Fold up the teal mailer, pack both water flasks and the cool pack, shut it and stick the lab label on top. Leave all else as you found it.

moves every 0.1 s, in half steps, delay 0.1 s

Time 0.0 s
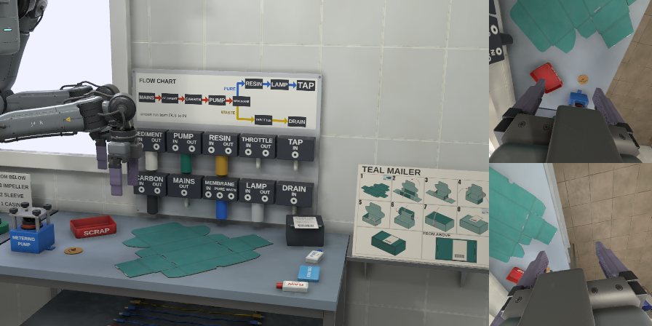C514 R425622651500600500477500403094e338578629 L399625736500600500477500403094e309577747

hold
B500499501
B501496505
B503493510
B505489515
B506486519
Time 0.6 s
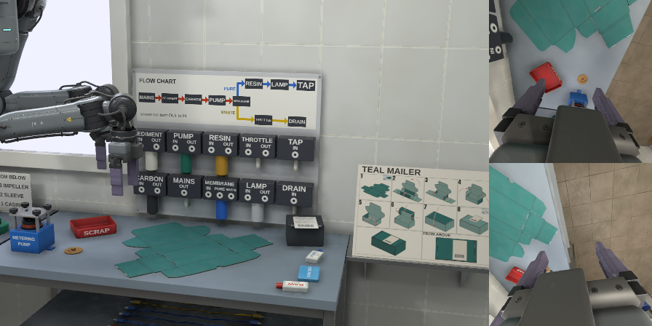C514 R426622651500600500479500402094e340578626 L398625735500600500479500402094e308577744

B507482524
B509478528
B510475533
B512472538
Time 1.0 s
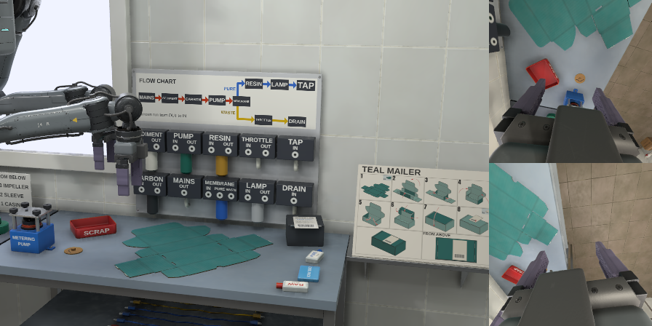C514 R430622651500600500486500401094e347578619 L395625733500600500486500401094e304577733

B513469542
B515466546
B516463550
B517461554
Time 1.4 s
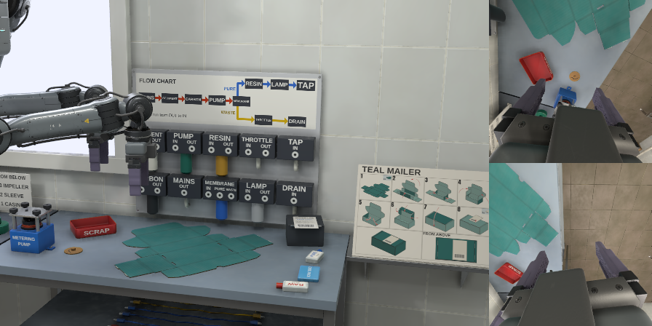C514 R437622651500600500500500400094e359578608 L391625728500600500499500400094e301577715

B518458557
B520455561
B522453564
B523450567
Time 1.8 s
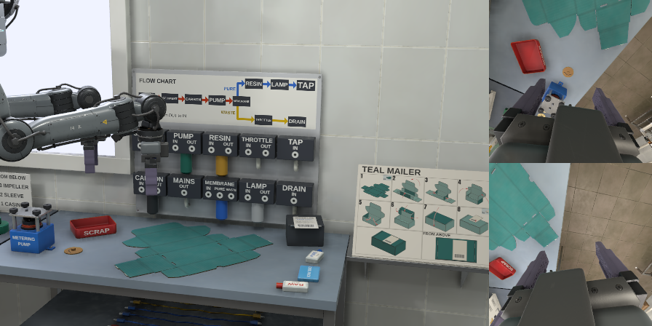C514 R445622653500600500518500402094e377578597 L386625721500600500517500402094e300577691

B523448570
B524447573
B525445576
B527443578
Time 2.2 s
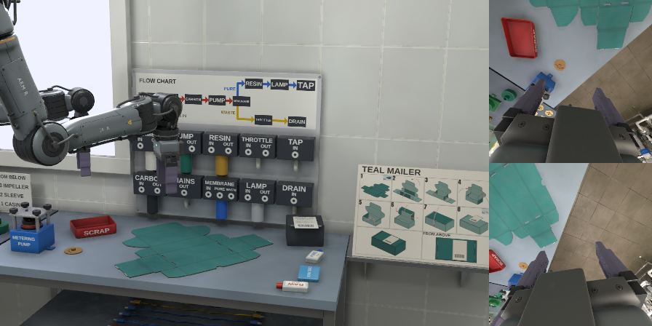C514 R455622658500600500539500408094e401578588 L383625711500600500538500408094e305577663

B527442579
B528441581
B528440583
B529439584
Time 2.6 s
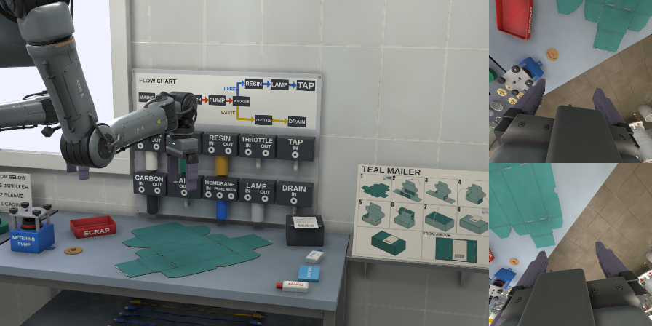C514 R464622665500600500560500420094e430578584 L381625699500600500560500420094e318577633

B529439584
B529438585
B529438586
B530438586
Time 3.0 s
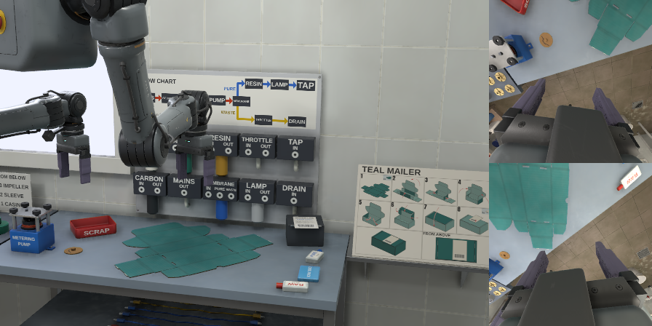C514 R472622676500600500579500438094e460578588 L383625686500600500579500438094e339577606

B530438585
B529438585
B529438585
B529439584
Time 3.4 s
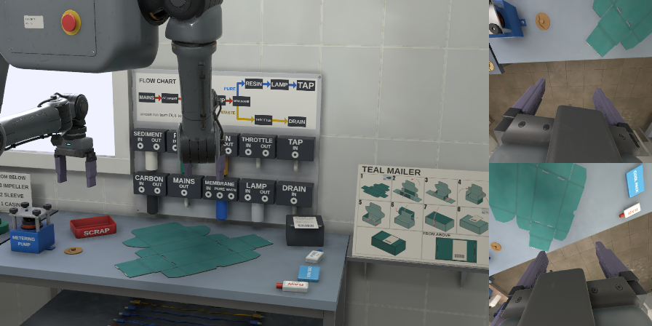C514 R476622687500600500592500461094e488578600 L388625675500600500592500461094e366577586

B528440582
B527442580
B527443578
B526444577
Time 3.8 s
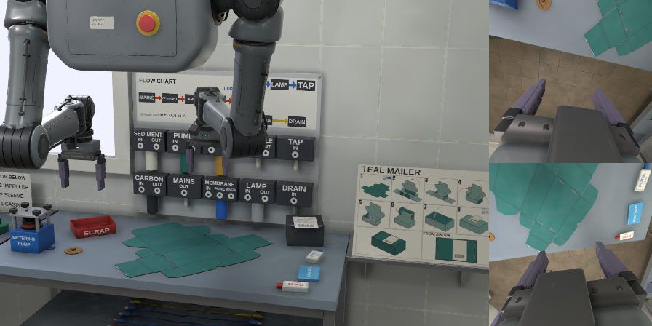C514 R478622700500600500599500485094e510578618 L396625665500600500599500485094e396577574

B525445575
B524447572
B523449569
B522452567
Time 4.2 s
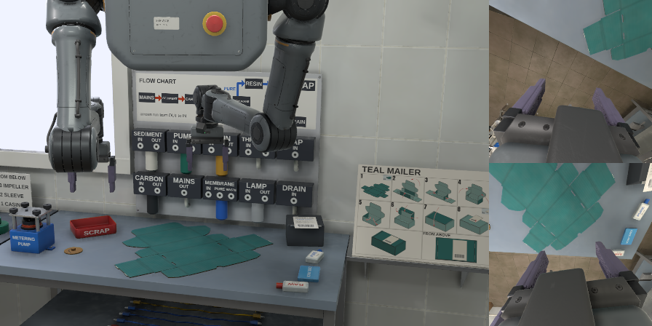C514 R477622711500600500600500508094e527578638 L404625659500600500600500508094e425577570

B521454564
B520456560
B518459556
B517461552
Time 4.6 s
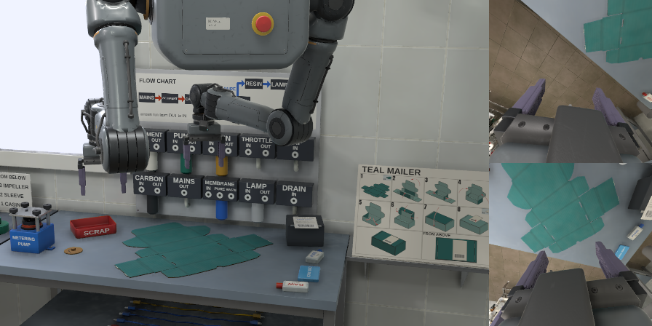C514 R474622720500600500596500527094e536578657 L412625655500600500596500527094e449577571

B515464548
B514467544
B513470540
B511473536
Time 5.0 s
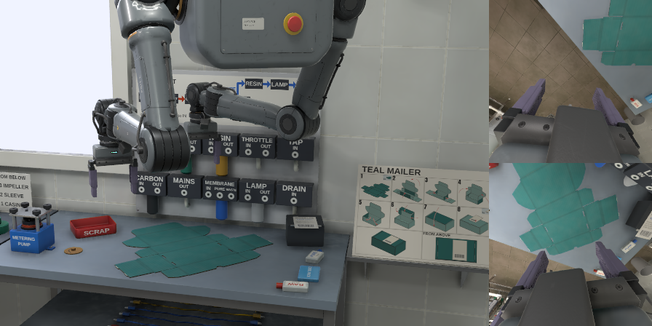C514 R470622726500600500591500541094e541578672 L419625653500600500592500540094e466577575

B509477532
B508480527
B507484522
B505487518
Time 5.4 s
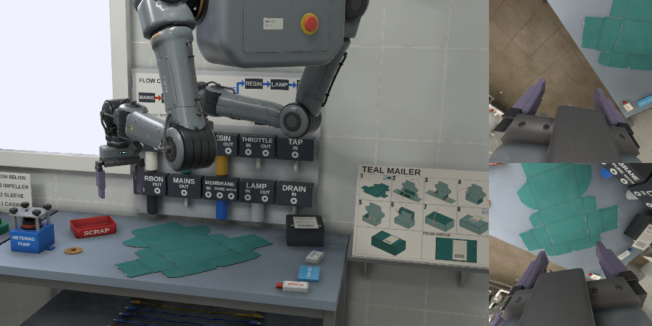C514 R468622729500600500587500549094e543578682 L423625652500600500587500549094e477577579

B504490513
B503494508
hold
hold
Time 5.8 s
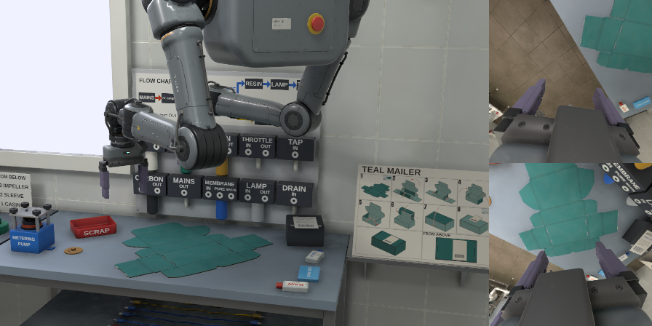C514 R466622731500600500585500552094e543578685 L425625652500600500586500552094e480577580

hold
hold
hold
hold
R500508500e500508500 L500508500e500508500
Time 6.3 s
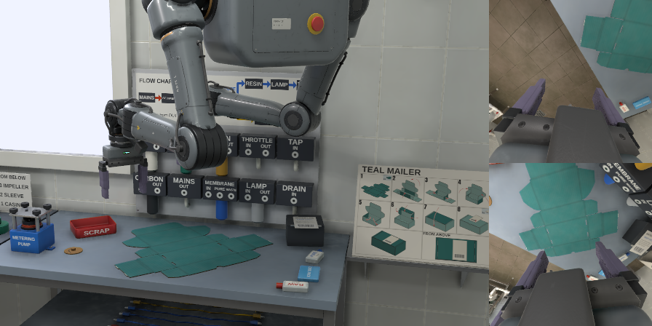C514 R466622731500600500586500552094e543578685 L425625652500600500586500552094e480577580

R500522500e500522500 L500522500e500522500
R500536500e500536500 L500536500e500536500
R500548500e500542500 L500548500e500542500
R500554500e501542498 L500554500e500542500
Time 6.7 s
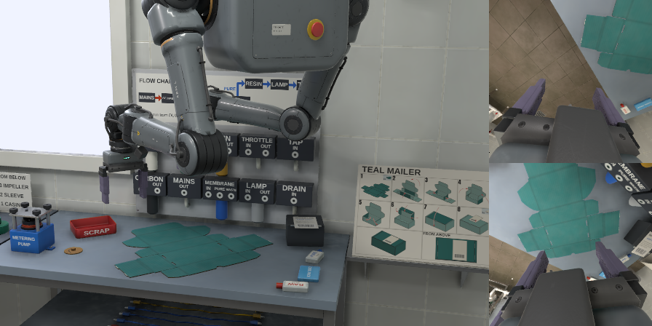C514 R466628731500600500586500552094e543584685 L425631652500600500586500552094e480584580

R500546500e501540498 L500546500e501540498
R500540500e500540500 L500540500e500540500
R500538500e500540500 L500538500e500540500
R500538500e500540500 L500538500e500540500
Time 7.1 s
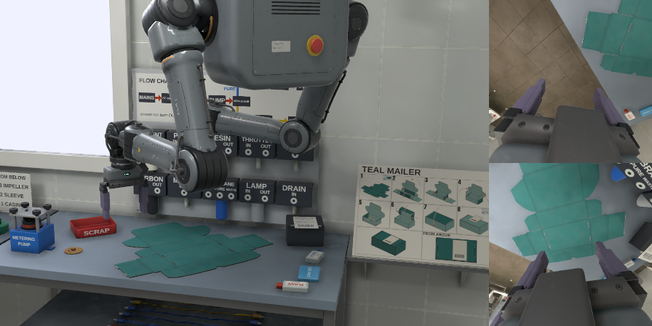C514 R466638731500600500586500552094e543593684 L425642652500600500586500552094e480593580

R500536500e500540500 L500536500e500540500
R500528500e499540502 L500528500e500540500
R500514500e499528502 L500514500e500528500
hold
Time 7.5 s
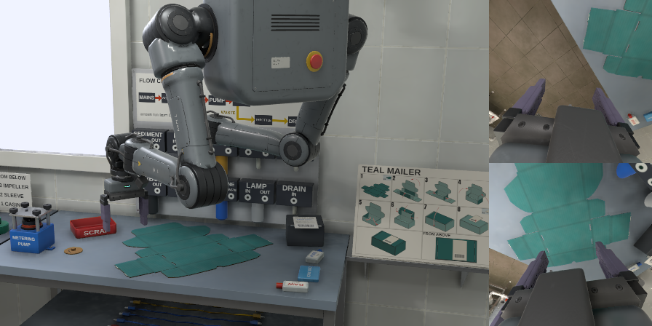C514 R466645731500600500586500552094e543601685 L425649652500600500586500552094e480601580

hold
hold
hold
R531522526500498500460 L496516540500500500460
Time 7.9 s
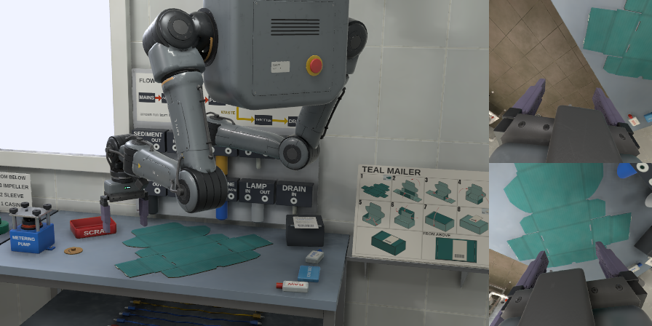C514 R466645731500600500586500552094e543601685 L425649652500600500586500552094e480601580

R562544551500498500460 L493530583500498500460
R575552564500498500460 L491534603500498500460
R573550560500498500500 L490532598500498500500
R572552558 L490532595
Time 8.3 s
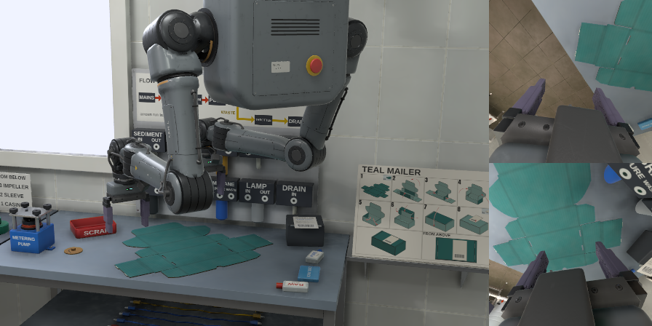C514 R479654741500600499585500553089e550603684 L423655669500600499585500552093e467605593

R573552560500498500460 L491534596502498501460
R574550563502498501460 L490534598502498501460
R568546557503498499460 L489532597500498500460
R542528534501498498462 L490532598501498498460
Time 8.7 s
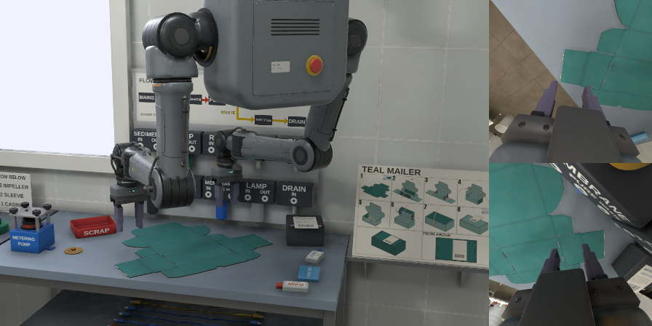C514 R495665755500600500584501554031e554603686 L421662690500600499584501554035e458606611

L491530589503498499472
L495518553502498501500
L499506516
hold
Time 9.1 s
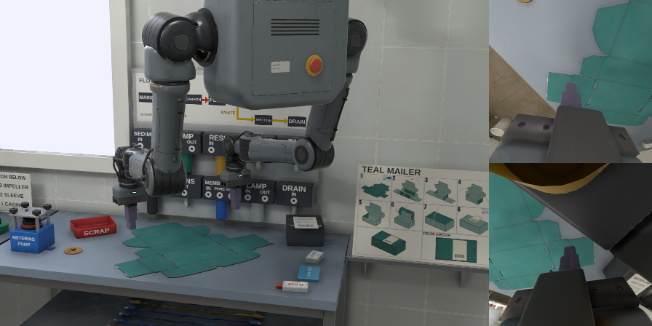C514 R498667757500600500584500555000e554603686 L419667706500600500583500555000e455604623

hold
R494542506 L497542508
R486584510 L498584515
R484598511 L500598519
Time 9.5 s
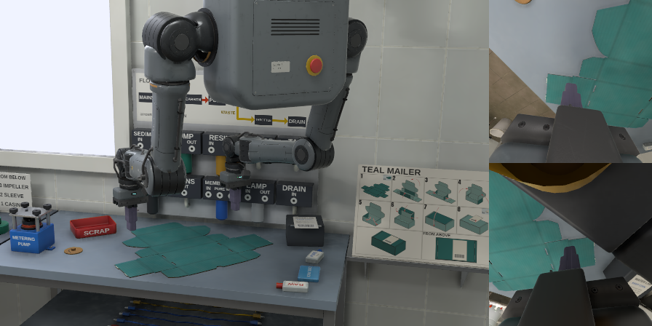C514 R498674758500600500584500555000e552602689 L419674706500600500583500555000e454603626

R485588509 L500590519
R491558506 L499558509
R496526502 L499526502
R500514500 L500512500
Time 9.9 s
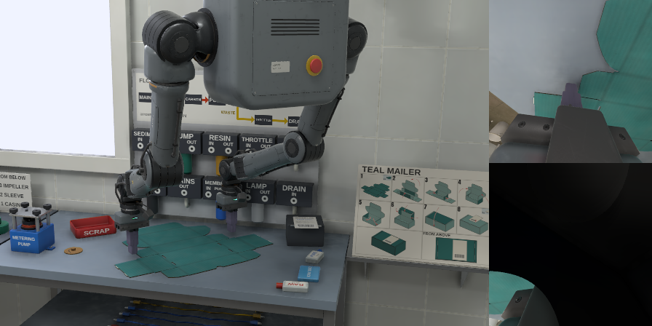C514 R495689760500600500584500555000e547599695 L419690709500600500584500555000e452601632

R500512500 L502510501
R500510500 L500510500
R500510500 L500512500
R500510500 L500512500
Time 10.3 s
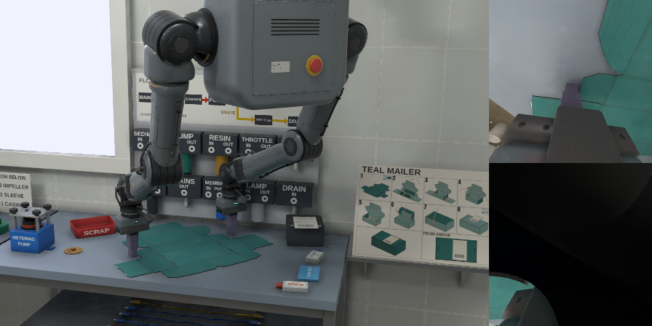C514 R495692760500600500584500555000e546599696 L419692709500600500584500555000e452601633

R500512500 L500512500
L500514500
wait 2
R488508490 L511508509
R477502483 L523502517
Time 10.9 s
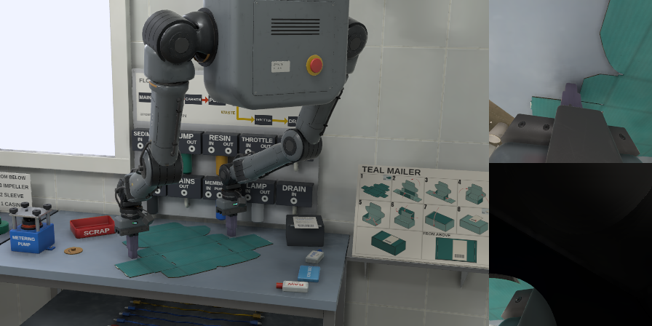C514 R495692760500600500584500555000e546599696 L419692709500600500583500555000e452601633

R474492481 L524492518
R489480491 L513480506
R491472492 L512472507
R488472490 L514472509
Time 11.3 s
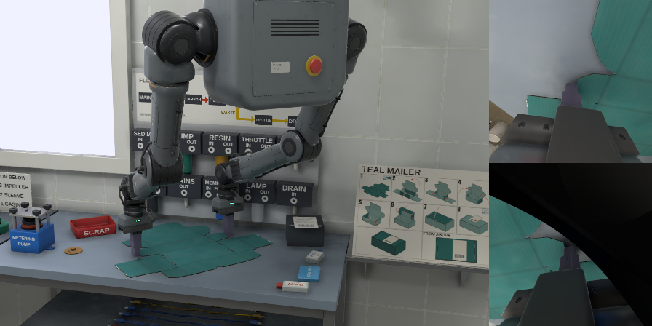C514 R492690758501600500584499555000e546600694 L422690711499600500583501555000e453601633

R486474489 L515474510
R488480490 L514478509
R500492500 L500490500
R514506509 L488504490
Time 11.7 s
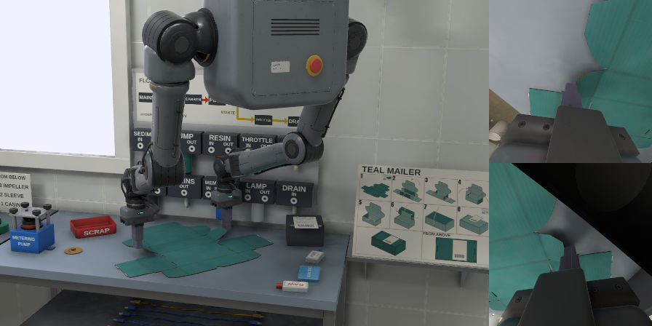C514 R491684757501600500584499555000e547600692 L423684712499600500583501555000e454602632

R519526512 L484526488
R512542507 L489542491
R503534502 L497534498
R497518498 L501518503
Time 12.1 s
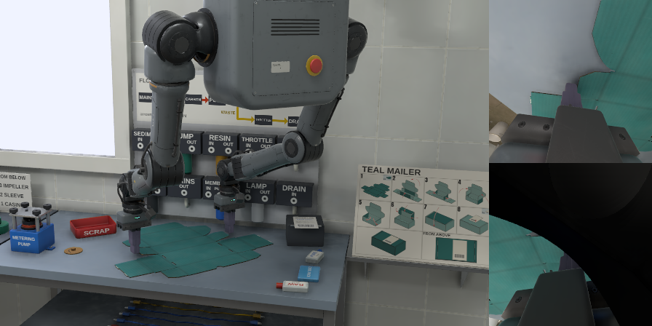C514 R494691758500600500584500555000e546599695 L420691710500600500584500555000e453601633

R493508496 L506508506
R492498495 L510500506
R488478493 L512478507
R486462489 L514460509
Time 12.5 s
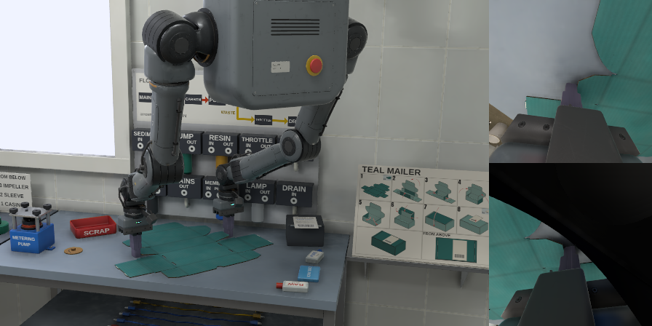C514 R492691758500600500584500555000e546599694 L422691711500600500583500555000e453601634

R482462487 L519460512
R480468487 L520468513
R476472485 L523472517
R471474482 L527474517
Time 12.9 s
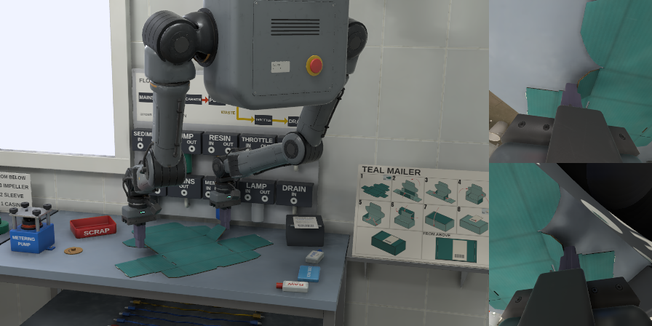C514 R489683755500600500584500555000e546600691 L425683714500600500584500555000e455601632

R469478478 L530480519
R464484478 L534486521
R461498475 L538496526
R459508474 L541508528
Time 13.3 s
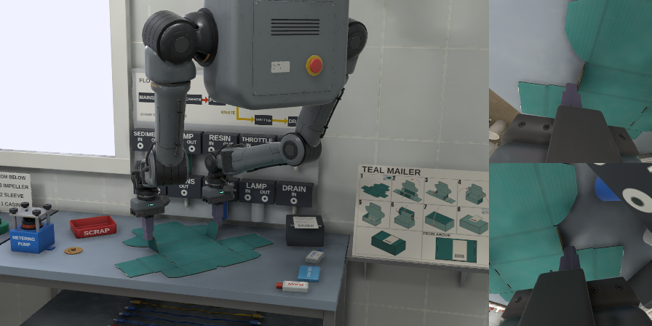C514 R481680750500600500584500555000e543600690 L432680718500600500584500555000e457601635

R464520475 L538520526
R469530478 L532530520
R476534485 L524534515
R483534489 L516536508
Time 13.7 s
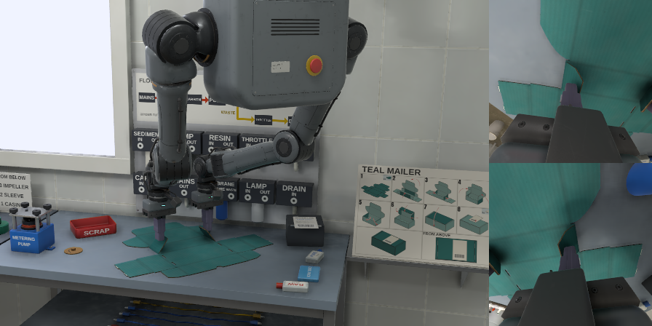C514 R474684746500600500584500555000e537598691 L440684724500600500584500555000e459598641

R490534494 L511534505
R496532495 L506530502
R499520497 L502518501
L502510501
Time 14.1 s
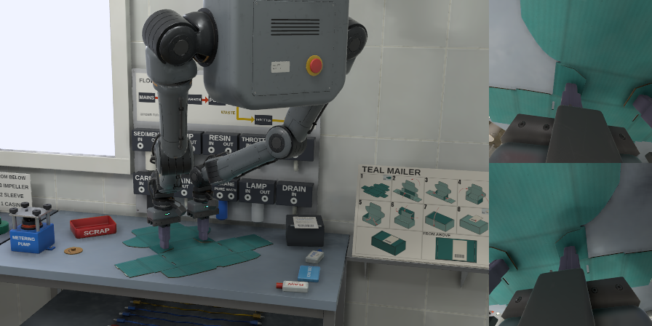C514 R472690744500600500584500555000e534595693 L442690725500600500584500555000e459596645

hold
hold
hold
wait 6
R521474511 L480474487
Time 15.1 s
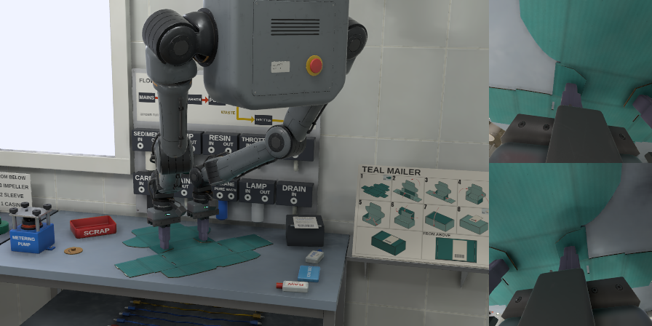C514 R472690744500600500584500555000e534596693 L442690725500600500584500555000e459596645

R547442523 L458442469
R573440527 L445442444
R588462518 L449462427
R592486485 L477486410
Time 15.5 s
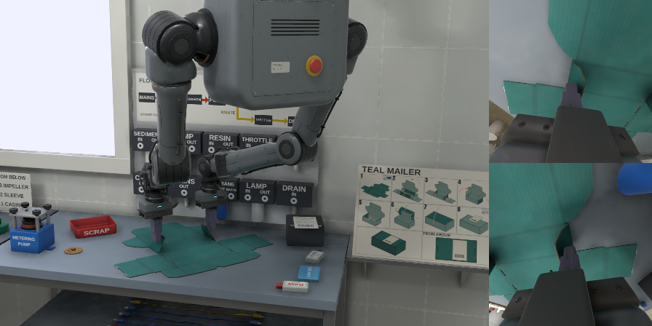C514 R483680749500600500584500555000e548602687 L433680716500600500584500555000e457603630

R588502451 L509502399
R585510433 L527510394
R582510431 L529510398
R580510433 L530510400
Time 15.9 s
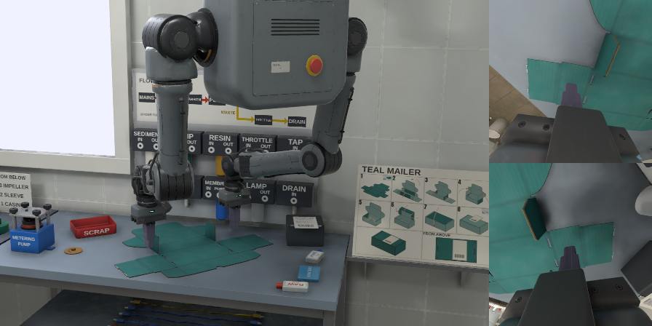C514 R502680739500600500584500555000e564606672 L435680695500600500584500555000e463606608

R576516432 L530516403
R565536435 L535536415
R548552443 L533552433
R526542467 L521544463
